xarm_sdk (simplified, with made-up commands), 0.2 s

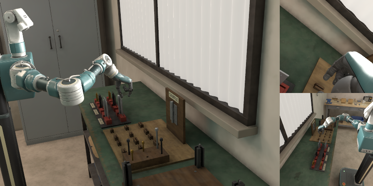R 555 -178 962, 1 -1 -100, 100 0 1, 13, tips 15 27 125, 15 67 126, 6 43 74, -10 40 66, -22 39 59. Base. Camera 187 -1646 1490, 28 90 -33, 95 -31 -6
arm.set_servo_cartesian([555.4, -177.7, 962.1, 179.4, 0.5, 90.2])
arm.set_gripper_position(116)
arm.move_thumb(14.7, 27.1, 124.6)
arm.move_index(15.1, 67.1, 125.7)
arm.move_middle(6.2, 43.2, 73.9)
arm.move_ring(-9.7, 40.0, 65.8)
arm.move_little(-21.6, 38.8, 59.5)
base.move(0.0, 0.0, 0.0)

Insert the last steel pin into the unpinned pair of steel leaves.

arm.set_servo_cartesian([560.4, -235.3, 961.8, 179.5, 0.6, 90.2])
arm.set_gripper_position(118)
arm.move_thumb(14.8, 26.9, 124.6)
arm.move_index(14.6, 67.1, 125.6)
arm.move_middle(6.6, 43.5, 73.5)
arm.move_ring(-9.7, 40.0, 66.0)
arm.move_little(-21.4, 38.8, 59.6)
base.move(-0.1, -0.1, 0.0)
